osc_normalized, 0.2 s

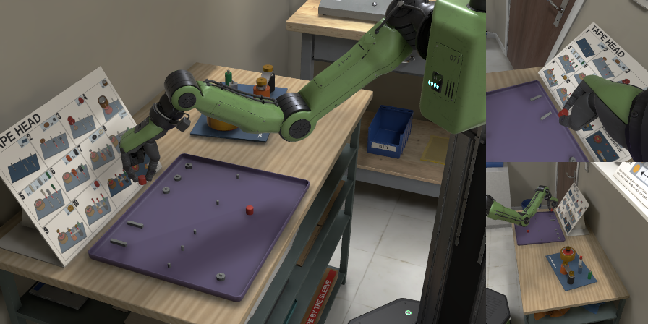R 689 -297 130, 0 0 -100, 93 -38 0, 5, tips 15 32 124, 16 60 126, 7 45 62, -10 42 56. Base. Camera 1039 861 918, -39 -75 -54, -88 47 -2

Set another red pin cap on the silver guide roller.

[-0.152, -0.251, 0.031, -0.005, 0.007, -0.219, 1.00, 0.000, 0.000, 0.000, 0.000, 0.000, 0.000, 0.000, 0.000, 0.000, 0.000, 0.000, 0.000, 0.000, 0.000, 0.000]
